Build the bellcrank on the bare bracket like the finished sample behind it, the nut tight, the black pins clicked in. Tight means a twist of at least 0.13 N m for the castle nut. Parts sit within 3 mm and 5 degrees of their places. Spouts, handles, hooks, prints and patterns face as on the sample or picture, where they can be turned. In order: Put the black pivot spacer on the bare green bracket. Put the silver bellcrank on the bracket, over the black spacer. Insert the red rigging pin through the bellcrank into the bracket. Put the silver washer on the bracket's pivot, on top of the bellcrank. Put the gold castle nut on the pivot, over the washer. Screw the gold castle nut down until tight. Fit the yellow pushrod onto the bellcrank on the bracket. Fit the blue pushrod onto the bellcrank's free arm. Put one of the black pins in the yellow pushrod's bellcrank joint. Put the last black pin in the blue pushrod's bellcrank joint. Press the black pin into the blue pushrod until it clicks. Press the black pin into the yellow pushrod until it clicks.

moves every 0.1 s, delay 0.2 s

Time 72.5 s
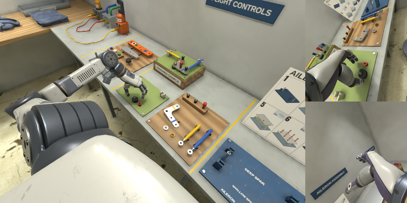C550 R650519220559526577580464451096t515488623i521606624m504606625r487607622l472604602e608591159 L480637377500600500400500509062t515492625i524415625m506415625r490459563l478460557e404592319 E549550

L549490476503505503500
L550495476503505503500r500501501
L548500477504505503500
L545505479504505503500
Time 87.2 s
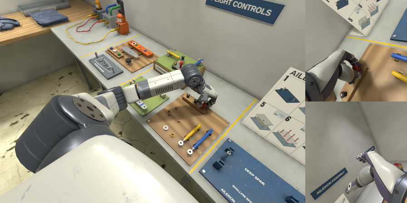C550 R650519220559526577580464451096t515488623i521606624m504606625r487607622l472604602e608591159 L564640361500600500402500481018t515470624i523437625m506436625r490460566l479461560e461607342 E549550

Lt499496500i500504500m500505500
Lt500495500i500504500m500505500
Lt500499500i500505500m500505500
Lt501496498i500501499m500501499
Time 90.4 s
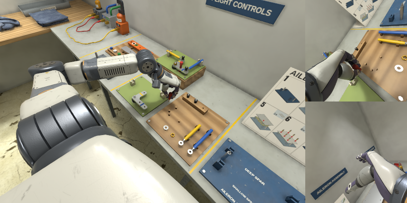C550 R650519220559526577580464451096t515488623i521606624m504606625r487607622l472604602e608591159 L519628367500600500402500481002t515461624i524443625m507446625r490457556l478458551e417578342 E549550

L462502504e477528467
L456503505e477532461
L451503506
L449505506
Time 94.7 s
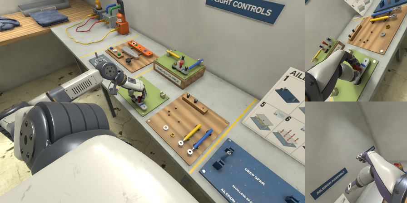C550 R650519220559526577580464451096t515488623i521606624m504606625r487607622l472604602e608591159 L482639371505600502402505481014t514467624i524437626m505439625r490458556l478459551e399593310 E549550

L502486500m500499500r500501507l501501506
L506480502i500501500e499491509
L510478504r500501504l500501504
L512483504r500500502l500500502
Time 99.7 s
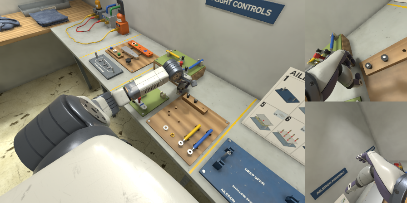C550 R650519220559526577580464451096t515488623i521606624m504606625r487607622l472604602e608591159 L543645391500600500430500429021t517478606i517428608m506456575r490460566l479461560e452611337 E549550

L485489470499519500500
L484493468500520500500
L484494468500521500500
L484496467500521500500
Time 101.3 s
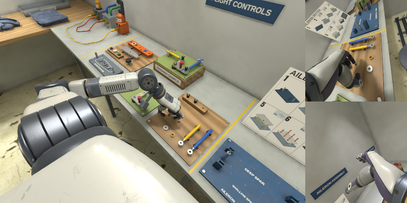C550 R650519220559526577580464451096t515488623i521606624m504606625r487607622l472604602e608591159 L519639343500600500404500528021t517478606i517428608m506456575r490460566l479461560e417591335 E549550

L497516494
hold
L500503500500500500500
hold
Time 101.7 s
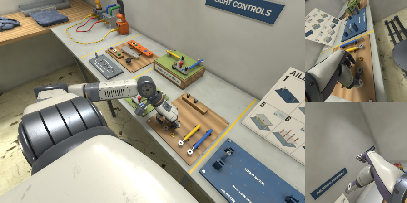C550 R650519220559526577580464451096t515488623i521606624m504606625r487607622l472604602e608591159 L516646336500600499409500541021t517478606i517428608m506456575r490460566l479461560e416593333 E549550

hold
L500502500500502500500
L500504500501505500500
L500508500501506500500
L500510500500506500500
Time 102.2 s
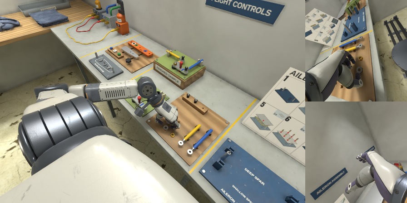C550 R650519220559526577580464451096t515488623i521606624m504606625r487607622l472604602e608591159 L516647336500600499410500543021t517478606i517428608m506456575r490460566l479461560e416593333 E549550

L499511500500504500500
L500509500
hold
L500502500
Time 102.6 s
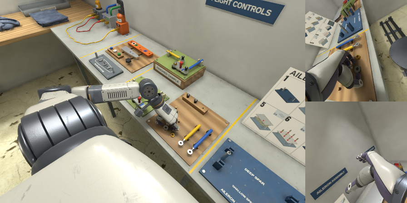C550 R650519220559526577580464451096t515488623i521606624m504606625r487607622l472604602e608591159 L516650336500600500413500549021t517478606i517428608m506456575r490460566l479461560e418595333 E549550

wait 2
Lt500495500i500505500
hold
Li500505500
Li501506500
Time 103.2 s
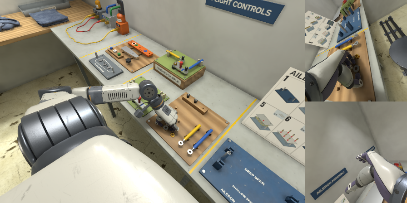C550 R650519220559526577580464451096t515488623i521606624m504606625r487607622l472604602e608591159 L516652336500600500413500549020t517477606i517429608m506456575r490460566l479461560e418595332 E549550

hold
Lt500503500i501506500
Li501506500
Li500506500
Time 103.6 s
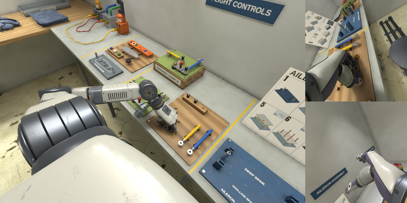C550 R650519220559526577580464451096t515488623i521606624m504606625r487607622l472604602e608591159 L516651336500600500413500549012t517473606i518436608m506456575r490460566l479461560e418595332 E549550

Li500506500
Lt500498499i500502498m500500499l500500499
Lt500495499i501504497m500500497r500500497l500500497
Li501504496
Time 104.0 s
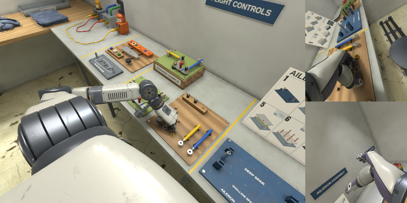C550 R650520220559526577580464451096t515488623i521606624m504606625r487607622l472604602e607591159 L516651336500600500413500549013t517476606i518441609m506456575r490460566l479461560e418595332 E549550

Lt501495499i501506497m500500497r500500497l501500497
Lt500497499i501506497m500500497r500500497l501499498
Lt500499499i501505498m500500497l501499498
Lm500500497r500500497l500500498
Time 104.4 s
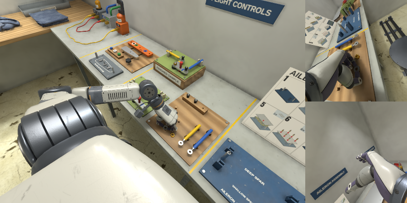C550 R650519220559526577580464451096t515488623i521606624m504606625r487607622l472604602e608591159 L516651336500600500413500549009t517472606i518440608m506456572r490460563l479461557e418595332 E549550

Lm500500497l500500498
L499501500
L500497500m500499497r500499499l500499499
L500492500
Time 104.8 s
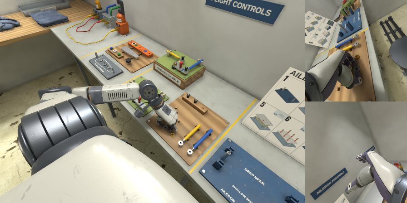C550 R650520220559526577580464451096t515488623i521606624m504606625r487607622l472604602e607591159 L516651336500600500413500549009t517472606i518440608m506456568r490460560l479460554e418595332 E549550

L500487500t500498499
L499485500500499500500t500499499i500503499r499499499
L498480502500498500500m500501502r500499500
L494473507500495500500r500500501l500501501
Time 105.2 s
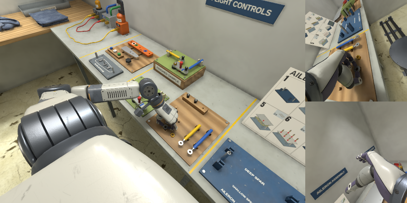C550 R650519220559526577580464451096t515488623i521606624m504606625r487607622l472604602e608591159 L516649336500600500413500549010t517473606i518441608m506455565r490459559l479459553e417594333 E549550

L486468516500492500500e483472503
L478467524500490500500e478470497
L471471531500490500500e477482487
L467478536500489500500
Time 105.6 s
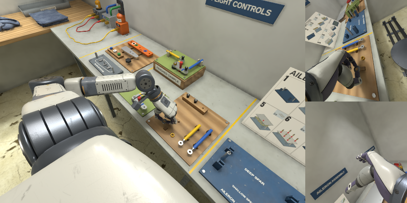C550 R650519220559526577580464451096t515488623i521606624m504606625r487607622l472604602e607591159 L513638339500600501410500543009t517473606i518440608m506456567r490459559l478460554e413586335 E549550

L464486539500489500500
L463492541500489500500t500498499i501504499m500500499r500499499l501499499
L463497541500489500500m500499499
L463503541500488501500i501504498
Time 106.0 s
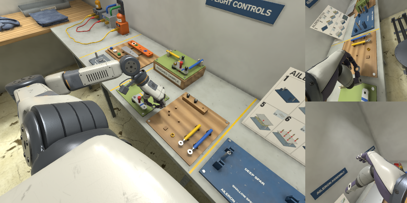C550 R650519220559526577580464451096t515488623i521606624m504606625r487607622l472604602e608591159 L501629353500600500404500529009t517473606i518440608m506456567r490459560l478460554e405583328 E549550

L464509540500489501500
L465515539500489501500e497504493
L471522532501490500500e498504494
L478526524501492501500
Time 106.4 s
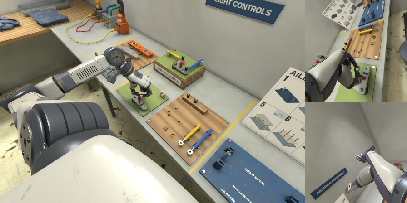C550 R650519220559526577580464451096t515488623i521606624m504606625r487607622l472604602e608591159 L488629367500600500401500515010t517472607i518441609m506456566r490458559l479459553e402587321 E549550

L488524513
L496518506m500500499r499500499
L500510501i500503499
Lt500499499m500501501r499500500
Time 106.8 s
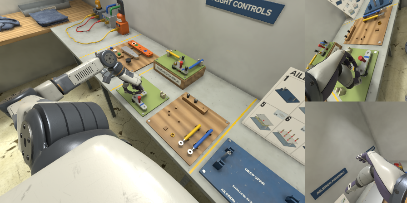C550 R650519220559526577580464451096t515488623i521606624m504606625r487607622l472604602e608591159 L477638379500600500400500503010t517472607i518441609m506455566r490458559l479459553e402589320 E549550

L500500499r500500501l500501501
Lm500500502
L500500500r500500501
hold
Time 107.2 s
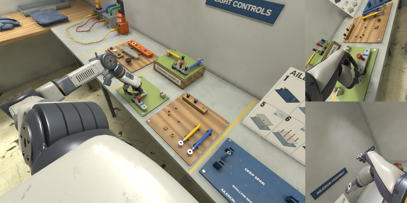C550 R650519220559526577580464451096t515488623i521606624m504606625r487607622l472604602e608591159 L476641380499600500400499503009t517472607i518440609m506456566r490458559l479459553e403590320 E549550

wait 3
L500501500
L501503500
L502505501
L502506501
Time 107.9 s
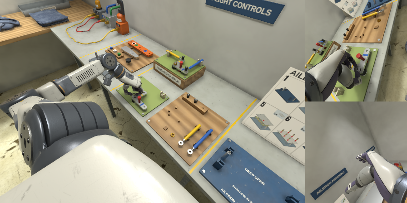C550 R650519220559526577580464451096t515488623i521606624m504606625r487607622l472604602e608591159 L476641380499600501400499503009t517473607i518440609m506456567r490458560l478460554e403590320 E549550

L501506501
L500507500
L500507500
L500506500
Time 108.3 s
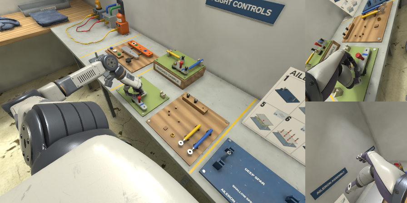C550 R650519220559526577580464451096t515488623i521606624m504606625r487607622l472604602e608591159 L477643380499600500400499503009t517473607i518441609m506456567r490458560l478460554e403590320 E549550

L500506500
L500506500
L500504500
L500502500
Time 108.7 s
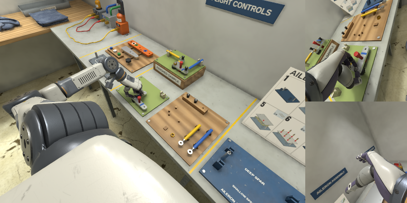C550 R650519220559526577580464451096t515488623i521606624m504606625r487607622l472604602e608591159 L477646380499600500400499503009t517473607i518441609m506456567r490458560l478460554e404591320 E549550

Lm500500501r500500501
hold
Lt500498498m500500499r500500499
L500501500t500499499m500500499r500500499
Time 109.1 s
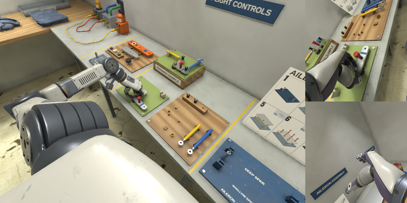C550 R650519220559526577580464451096t515488623i521606624m504606625r487607622l472604602e608591159 L477646380500600501400500503010t517473607i518441608m506456567r490458560l478460554e404591320 E549550

L500500500t500499500i500501500
L500499500t500502500i500498500m500500501
L500498500t500504501i500496500
L500498500500500499500t499507501i499490500m500500502r500500501l500500501
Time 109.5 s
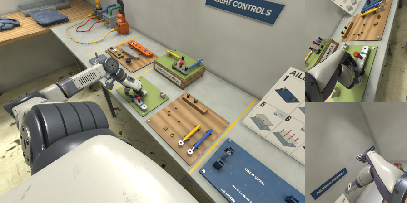C550 R650519220559526577580464451096t515488623i521606624m504606625r487607622l472604602e608591159 L477646380500600500400500503010t517473607i518441608m506456567r490458560l478460554e404591320 E549550

L500498500t500502500i499492500m500500504r500501503l500500502
L500496500t500498499i499495499m500501505r500501505
L500491500
L501485499m500500503l500500502
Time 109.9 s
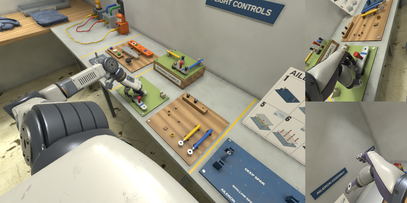C550 R650519220559526577580464451096t515488623i521606624m504606625r487607622l472604602e608591159 L477646380500600500400500503019t517478608i517432609m506456569r490459561l478460555e404592319 E549550

L502478498500499500500r500500502
L506473493500498500500
L516470482500497500500l501500502
L525472471500496500500e494494496
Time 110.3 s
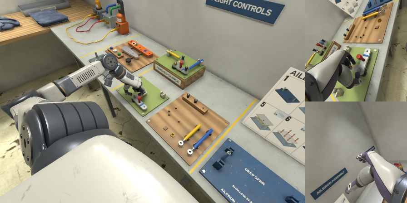C550 R650519220559526577580464451096t515488623i521606624m504606625r487607622l472604602e608591159 L477640379500600500400500502016t517475606i517431608m506456574r490460565l478460557e403590319 E549550

L532478463500495500500
L535485460499494500500l500501501
L537491458499494500500
L538496457499494500500
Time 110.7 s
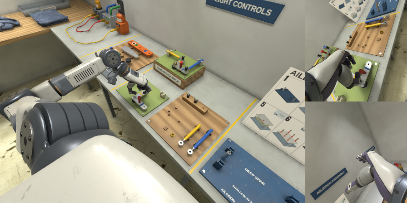C550 R650519220559526577580464451096t515488623i521606624m504606625r487607622l472604602e608591159 L484630371500600501400500498016t517475606i517431608m506456574r490460566l479460559e401588318 E549550

L537500458500494499500
L537503458500495499500
L537508458500495499500
L537514459499494500500
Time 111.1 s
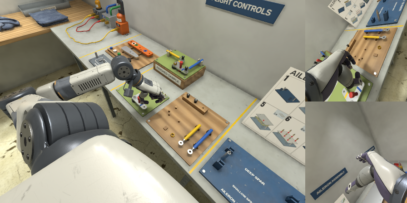C550 R650519220559526577580464451096t515488623i521606624m504606625r487607622l472604602e608591159 L501627352500600500401500488016t517475606i517431608m506456574r490460566l478461560e402588320 E549550

L535521461499494500500e526525512
L531527466499494499500
L523532473499495499500
L514532482500497500500
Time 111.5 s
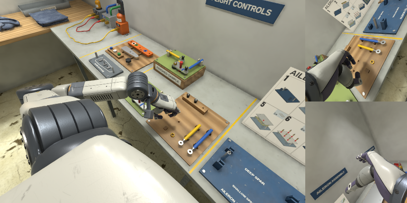C550 R650519220559526577580464451096t515488623i521606624m504606625r487607622l472604602e608591159 L514631337500600500402500482016t517475606i517431608m506456574r490460566l478461560e410591328 E549550

L507527491
L503518497
L500509500
hold
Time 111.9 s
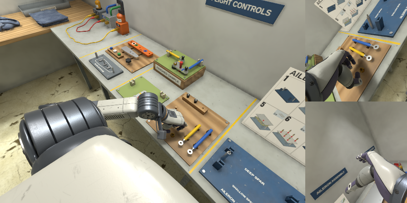C550 R650519220559526577580464451096t515488623i521606624m504606625r487607622l472604602e608591159 L523644327500600500403500476016t517475606i517431608m506456574r490460566l478461560e417605322 E549550

hold
L499506499
L499512499
L499515499
